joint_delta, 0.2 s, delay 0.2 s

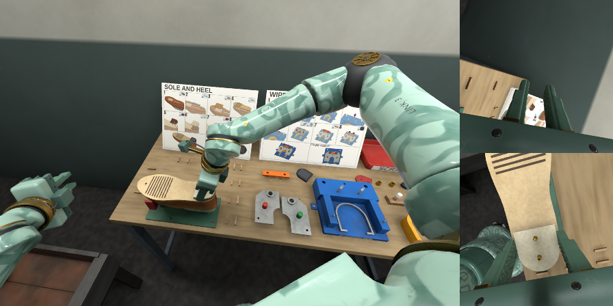R joints 99 33 -117 112 -119 56 10, 440 -79 956, 17 28 -94, 86 -52 0, 56. L joints 18 37 -23 119 24 -64 144, 556 251 1024, 91 -8 -40, 40 -5 91, 22. Torso joints 386. Base. Head -23 46. Camera 124 -32 1424, 64 -28 -72, -39 -92 0

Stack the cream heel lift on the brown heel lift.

R500500500498504498492512 B500500500 E496500
